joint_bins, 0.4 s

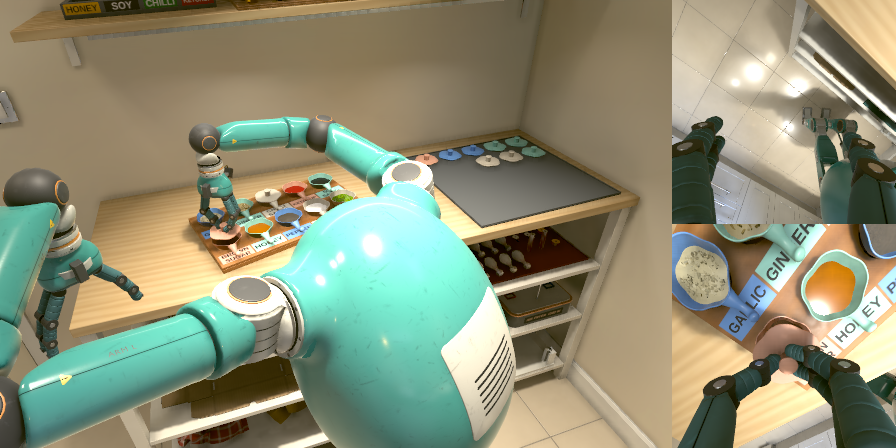R joints 113 45 -66 89 -84 98 46, 522 -49 940, -2 2 -100, -92 -40 1, 6, tips 0 -11 144, 12 9 145, -12 15 146. L joints 120 115 -62 127 -58 105 -45, 323 359 1056, 1 0 -100, 0 -100 0, 126, tips 0 75 145, 12 -74 147, -12 -74 147. Torso joints 392. Base. Camera -331 513 1578, 53 -64 -56, -78 -62 -4

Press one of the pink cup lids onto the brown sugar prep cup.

121 128 127 126 126 123 120 0 128 128 128 128 128 128 128 128 128 128 128 128 128 128 128 128 255 128 128 128 128 128 128 128 128 128 128 128 128 128
